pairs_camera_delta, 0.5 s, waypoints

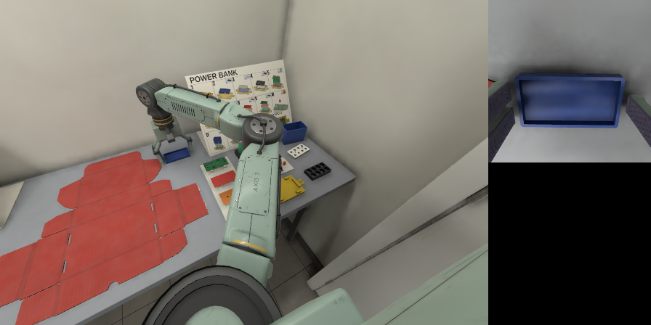R -272 -37 698, 0 70 72, 88 -34 33, 106. Base. Head -22 46. Camera 490, 0 -70 -72

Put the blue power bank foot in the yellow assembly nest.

position x=+0 y=+0 z=+0 rotation rx=+0.0 ry=+0.3 rz=+0.4 grip=-13 | base forward=+0 left=+0 turn_left=+0.0 | head pan=+0.1 tilt=+0.0
